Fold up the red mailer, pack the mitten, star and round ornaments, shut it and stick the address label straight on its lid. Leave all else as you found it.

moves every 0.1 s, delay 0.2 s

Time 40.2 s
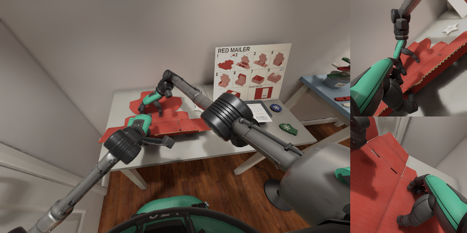C551 R472630362498598478400496494071t515503625i521590625m504589625r488591622l472592608e531563306 L474609323500598521500521402029t516483607i516423608m506456574r490460566l479461560e412599238 E492546

Rt501500499
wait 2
R504508498503501496500t500499500i500501500m496509501r500501500l500501500e522518498 L499503502500500500500
R505504494507501496500t499498500i500502500m496511501r500502500l500502499e539531494 L499505501501500500500
R505501489508501497500m497509501e541530491 L500505500t500501500
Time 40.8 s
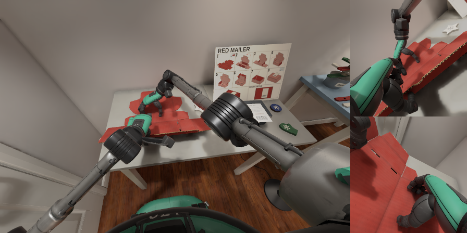C551 R472630362498598479400496495072t516504624i521590625m504590625r487590621l472592608e531563306 L474609324500598521500521402029t516483607i516423608m506456574r490460566l479461560e413599238 E492546

R503497489509501498500m498507501 L500504498501500500500
R502493489509500499500m499503500 L500504497501500500500
R502491490509500500500m503496499 L500504496501500500500
R512490486507500500500m504494499 L501506496502500500500
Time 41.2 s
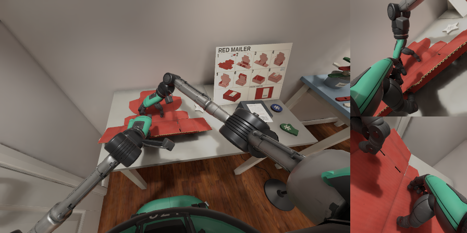C552 R473629359500600492400500495080t515502624i521592625m500601627r487592621l473591608e546574302 L474611323500598522500522402029t516484607i516423608m506456574r490460566l479461560e412599236 E492546

R526489477m504493499 L501510495503500500500
R536489471 L501512493504500500500
R538489469 L501513492504500500500
R533498473 L501512492504500500500
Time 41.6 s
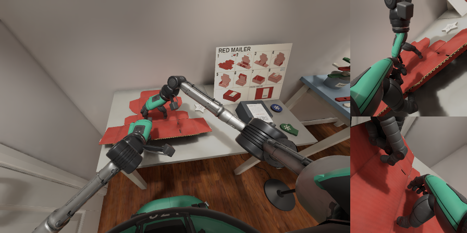C552 R480624352500600501400500495076t515502624i521592625m504594625r487592621l473591608e559580298 L474614321500597525500525403029t516484607i516423608m506456574r490460566l479461560e411599233 E492546

R527511480 L501513492503500500500
R517520488 L500514493503500500500
R508521495499500500500 L499515495503500500500
R502520499 L498515496503500500500
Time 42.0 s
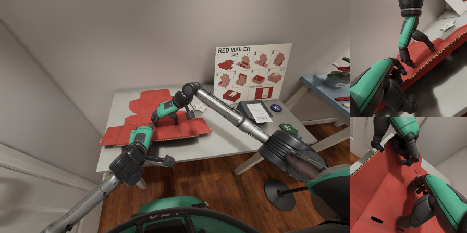C552 R493625342500600501400500495076t515502624i521592625m504593625r487592621l473591608e575583290 L475619318500595530500530405029t516484607i516423608m506456574r490460566l479461560e409598227 E492546

R500519500 L497515497
R500516500 L497507502499497500500t500499500
R501513499t500500501 L497497510493492500500
L498491519490488500500e524513525
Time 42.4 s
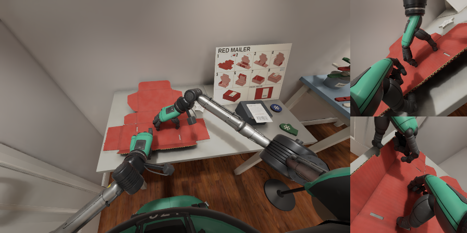C552 R493630342499600501400499495076t515501624i521592625m505592624r487592621l473591608e576585288 L474625317500594533500533406030t516484607i516423608m506456574r490460566l479461560e408597223 E492546

Rt501501501i501500500 L497489526491486499500
Rm500502501 L497492529494485499500t500499499
L497497530497485500500
Rt501502500i501501500 L497502529499488500500
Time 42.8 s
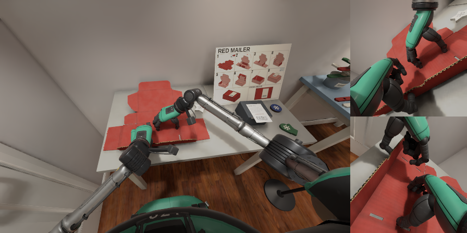C551 R493631342499600501400499495076t515500624i521591625m504591624r487592621l473591608e576585288 L472623324496597522516523404030t515484607i516423608m506456574r490460566l479461560e416601230 E492546

Rm499503502 L497508527500493500500t502498499
Rt501502500i501501500m499503502 L497510522
Ri501501500m499503502 L498508515t502498499
Rt501503501i500501500m499504502 L499501502499500500500
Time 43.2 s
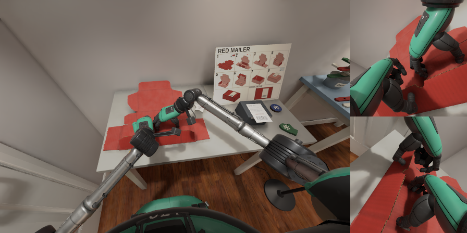C551 R493630342499600501400499495076t515500624i521592625m504591625r487592621l473591608e576585289 L471624333494598520529521407029t515484607i516423608m506456574r490460566l479461560e425603238 E492546

L501493490497501499500
Ri499500500 L494480482494511498500e480496495
Rm500505502 L483466480490526498500e458486498
Rt501503500 L480467486491528499500
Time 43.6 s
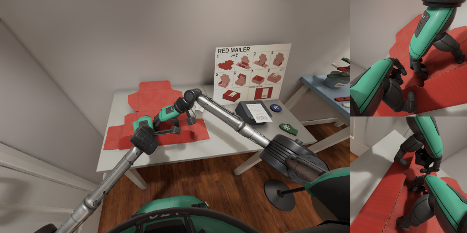C552 R493630342499600501400499495076t515500625i521593625m504591625r487592621l473592608e576585288 L472623331495598517528518406028t516482606i516423608m506456574r490460566l479461560e426603239 E492546

R502514499m500505502 L489481494495517499500t500501500
L497495499t499501501
Rt501504500
R502514499m500506501 Lt499501500
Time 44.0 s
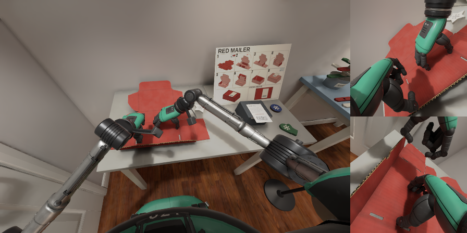C551 R493630343499600501400499495076t515500624i521593625m504591625r487592621l473592608e576585288 L466613326500600509499509400028t517482606i516423608m506456574r490460566l479461560e413599239 E492546

hold
hold
Rt501503501 L489499524496503501500t501495500i501504500
Rm500506502 L478497547493506501500i501505500
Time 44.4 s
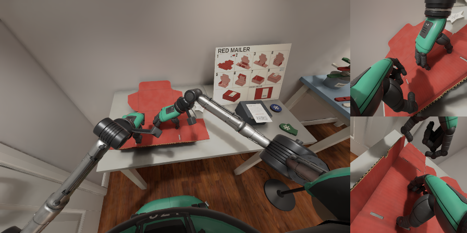C551 R493630343499600501400499495076t515501624i521593625m504592625r487592621l473592608e576585288 L466613326500600509499509400029t516483607i516423608m506456574r490460566l479461560e412599239 E492546

Rt501503501 L471495561491508501500i501505500
L471495560490508501500t500498500i500503500
L471495560491508501500t500498500i500502500
L471495559491508501500t500501499i500502499l500500499
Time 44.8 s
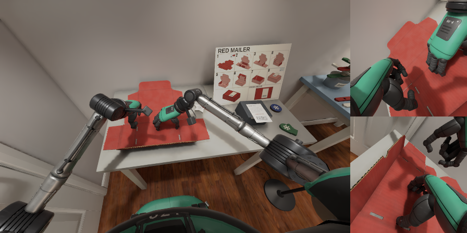C552 R493630343499600501400499495076t515501624i521593625m504592625r487592621l473592608e576585288 L458612343499600499491498400021t517478607i517428608m506456574r490460566l479461560e412595251 E492546

L471495560491507501500t500495498i501508497m500501498r500500498l500500498
L471496559492507502500t500500499i500502500m500501500r499500500l500500499
L475501556493506501500t500500501i500498501r500500501l500500501
Rm499507501 L479507552495505501500m500500501r500500501
